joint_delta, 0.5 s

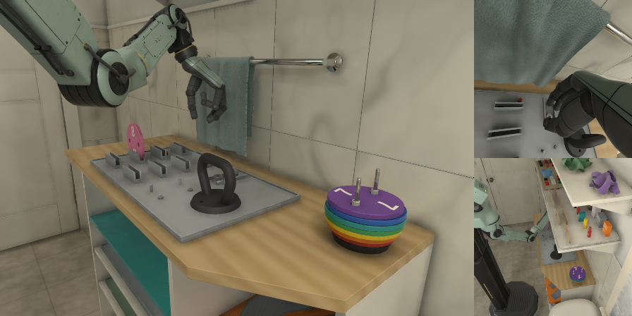R joints -48 40 78 -25 -105 60, 577 449 193, -15 10 -98, 92 -35 -18, 26, tips 19 33 148, 31 79 150, 9 78 150, -13 48 79. Torso joints 642. Base. Camera 225 -427 345, 45 84 -29, 88 -47 1

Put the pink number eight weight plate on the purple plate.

R348550388433575477499t500500500i500501500m500500500r500500500 B500500500
